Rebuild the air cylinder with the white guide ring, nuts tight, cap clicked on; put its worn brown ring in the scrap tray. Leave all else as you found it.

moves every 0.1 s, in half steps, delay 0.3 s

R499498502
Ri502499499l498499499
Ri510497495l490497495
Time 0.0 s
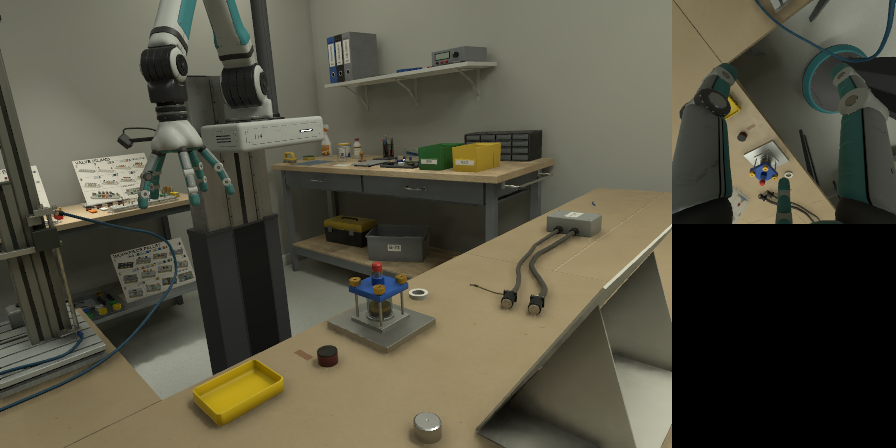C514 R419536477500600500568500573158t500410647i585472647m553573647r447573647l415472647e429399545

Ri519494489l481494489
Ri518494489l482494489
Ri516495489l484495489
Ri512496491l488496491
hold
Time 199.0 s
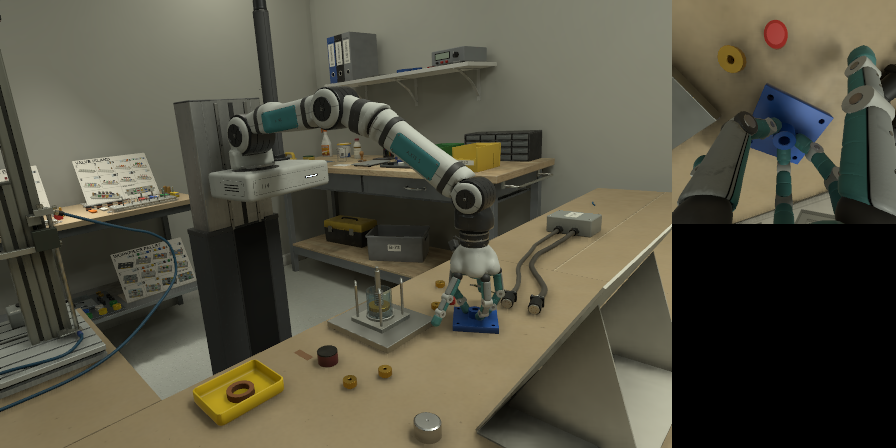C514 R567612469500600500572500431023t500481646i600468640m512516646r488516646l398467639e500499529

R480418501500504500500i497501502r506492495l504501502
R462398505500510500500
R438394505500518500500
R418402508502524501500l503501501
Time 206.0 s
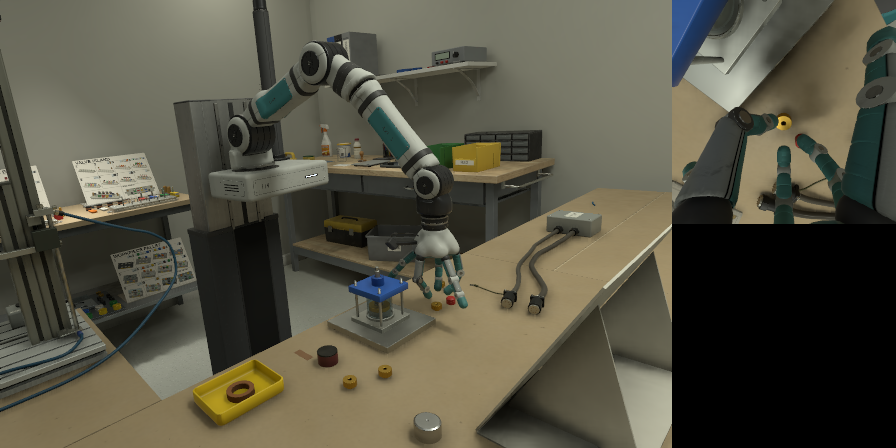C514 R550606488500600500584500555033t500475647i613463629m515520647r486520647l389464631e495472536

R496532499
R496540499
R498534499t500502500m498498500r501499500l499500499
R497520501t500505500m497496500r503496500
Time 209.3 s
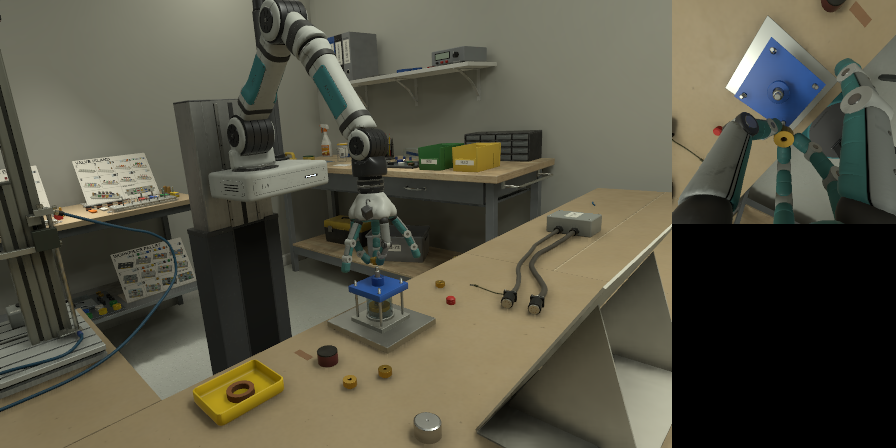C514 R516583485499600491456508590020t500482646i590471645m511515647r489515646l410471645e472445543

R497520501
R497518501
R497516501
hold
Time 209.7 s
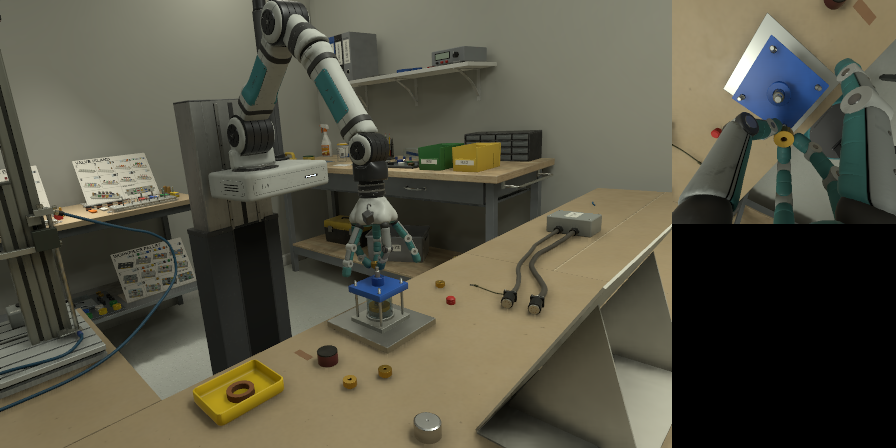C514 R516586485499600491456508590020t500482646i590471645m511515647r489515646l411471645e473446542

hold
R497500501
Rt500506497m496496497r503497498
R497500501499504497500t500507497m496495497r503496498
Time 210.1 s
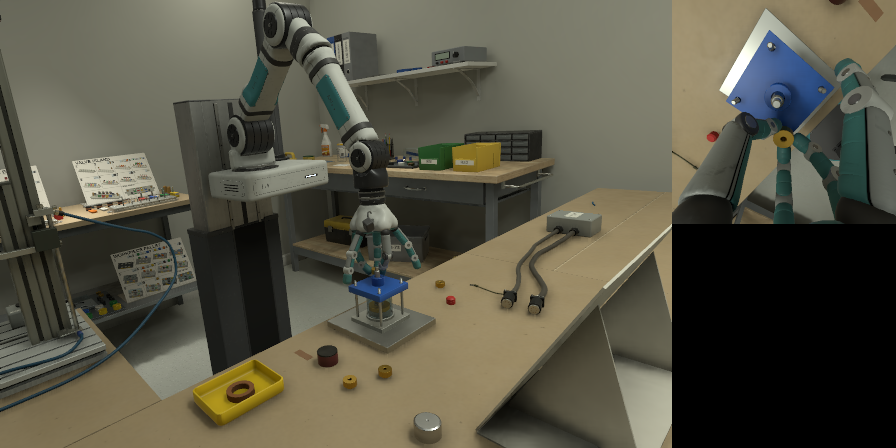C514 R516590485499600491456508590020t500482647i590471645m511514647r489514646l411471645e475448540

R497500501495530496500t500508496
R499500502492560493500t500510495m495494496r504495497
R499500502488574491500
R499500502491582490500
R500500500492588486500r503495498
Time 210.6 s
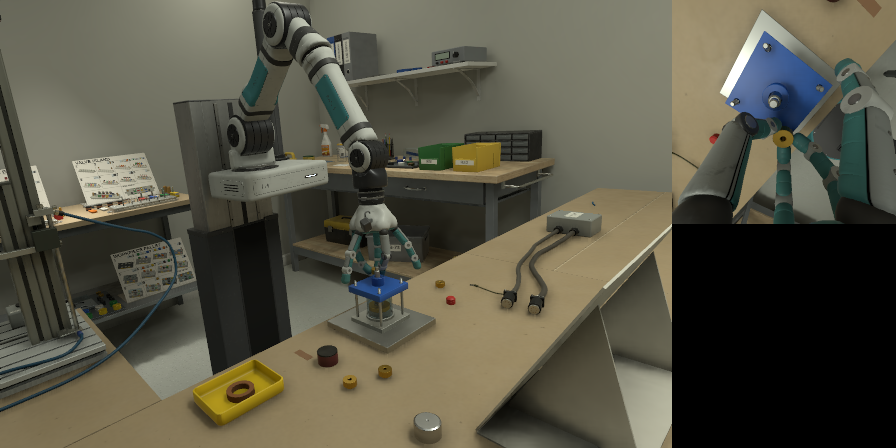C514 R516590485500599490465509593020t500481647i590471645m511514646r489514646l411471645e475448541

R498500499495592485500
R498500499497596484500
R498500499498600482500
R498500499498602482500m494496497r503494497
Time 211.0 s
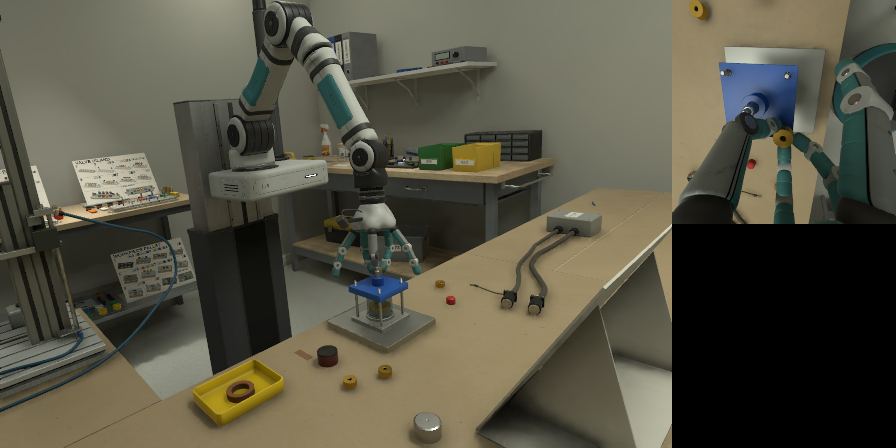C514 R516590486499599484525516596020t500481647i590471645m511513646r490514646l411471645e475447542

R498500499498602482500
R499500497498602482500
R499500497499602480500
R498500499499602480500
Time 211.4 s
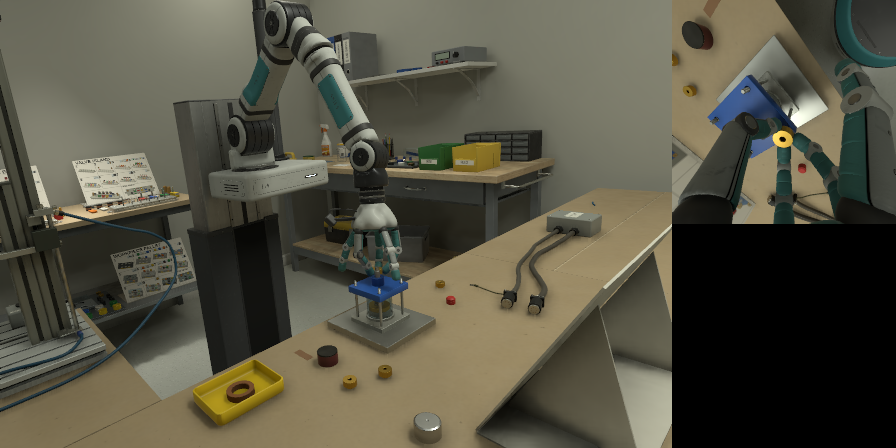C514 R516590486499599483584510553020t500482647i590471645m511514646r490514646l411471645e475447542

R498500499498602482500
R499500497498602482500
R499500497499600480500
R499498497499600480500
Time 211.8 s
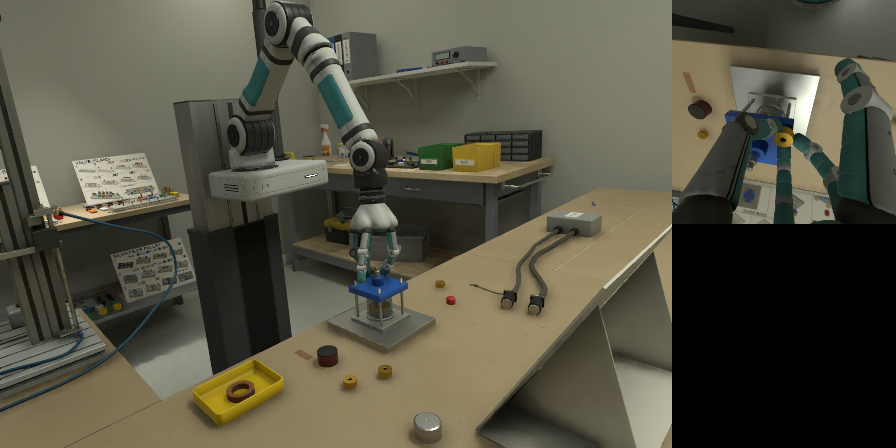C514 R516590485499599483598497479020t500482646i590471645m511514646r489515646l411471645e475447542

R499498497499602480500
R499500497499602480500t500508496r503492495
R497498497498602482500
R497498497498602482500
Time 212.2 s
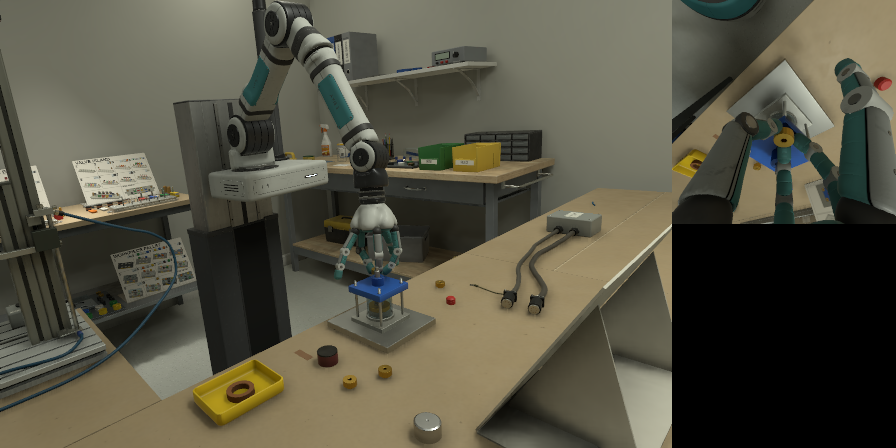C514 R516590485499599483555486418020t500483646i590471645m511515646r489515647l411471645e475447542

R497498497496602482500
R496498499497602480500
R496500499499602480500t500506497m495495497r503494497
R496500499498602482500t500502499m498498499r501498499
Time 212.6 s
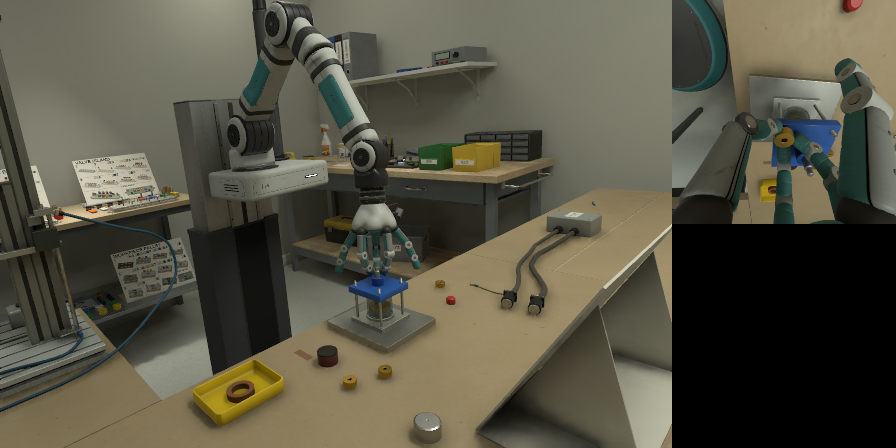C514 R517590485499599483480483403020t500483646i590471645m511515647r489515646l411471645e475447542

R496498500498600482500t500499500m501500500r500501500
R496498500499548491500m501501500
R496500499500466506500r499501500
R498500499501414515500t500500499m500502500
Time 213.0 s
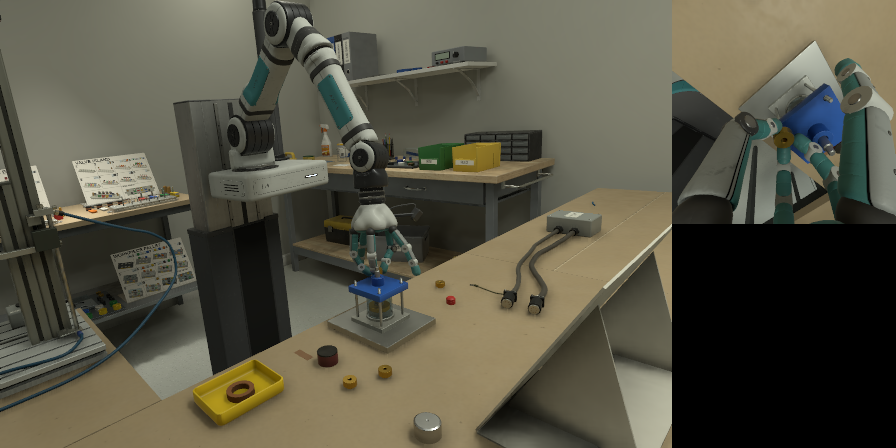C514 R516590485499599483417490445021t500482646i590471645m511515647r489515646l411471645e475447542

R497498501502400518500t500498499m502503500r498502500
R497498501502398518500
R498498499500398517500r499501500
R498498499500398517500i503499499l497499499
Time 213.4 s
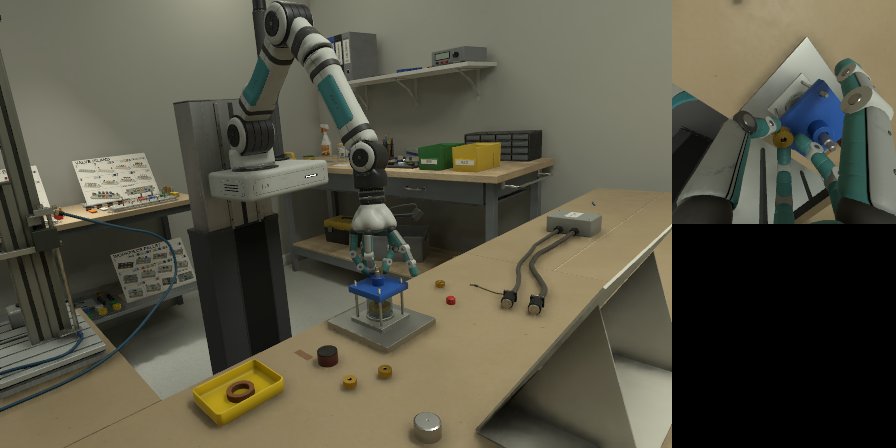C514 R516590485499598483422489438024t500480647i590471645m512516647r488516646l411471645e475447542

R497498501500398517500t500499501i512496493l487496492
R497498501500400517500i513496492l484495489
R497498501501400520500i513496491r500501501l484495489
R497498501501398520500i511497492l490496492
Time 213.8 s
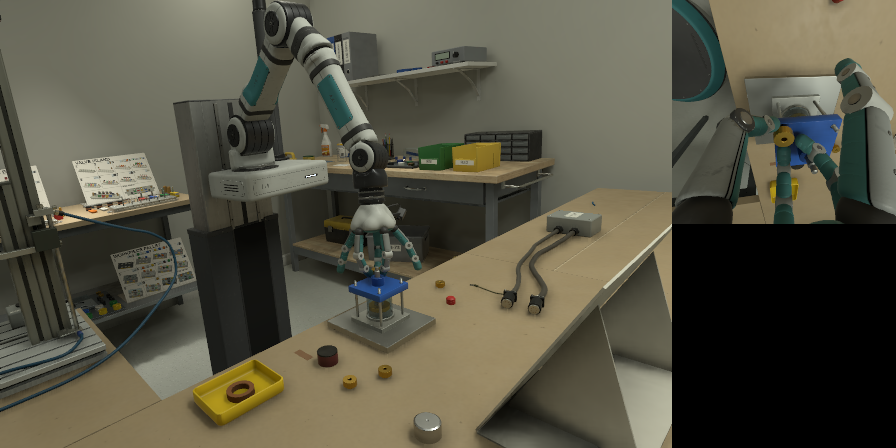C514 R516590485499598483489483402028t500478646i591470644m514518647r487518646l410471645e475447542

R500500500502398518500i508497494l493497495
R498500499500400517500i506498495
R498498499500400517500l497499497
R497498501502398518500i502499498
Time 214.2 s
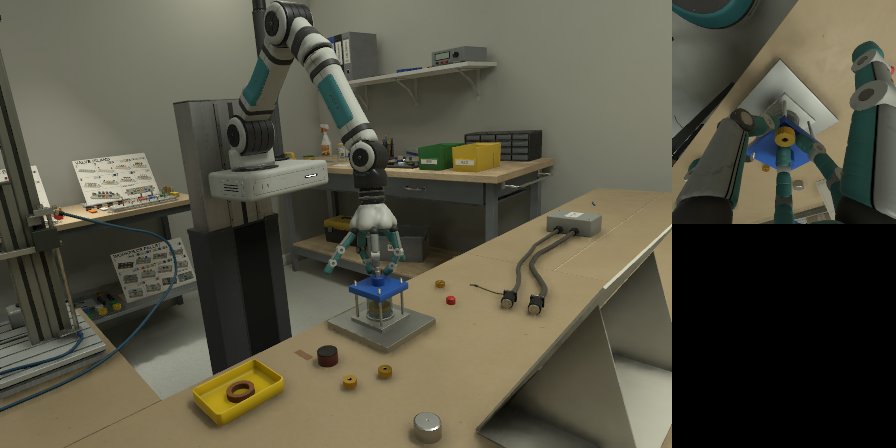C514 R516590485499598483562487423029t500477647i606466635m514519647r487518647l392465634e475447542

R497498501502398518500l498500499
R498498499500398517500i501500499
R500498500500398517500i501500499
R497498501499400519500
